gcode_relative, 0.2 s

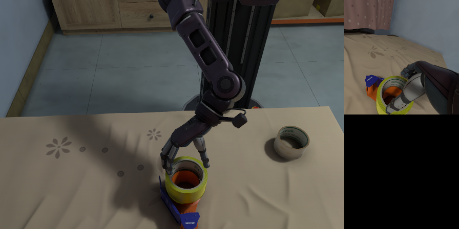R 687 -286 122, 43 0 -90, 17 -98 8, 75, tips 13 -6 105, 17 80 105, 4 81 106, -10 83 102, -23 82 88. Camera 1039 -330 696, -66 2 -75, 4 100 -1

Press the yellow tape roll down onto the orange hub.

G91 G1 X6.5 Y-1.0 Z-3.3 A0.2 B5.4 C-0.3 S69.6
M100 (thumb) -0.1 4.8 0.9
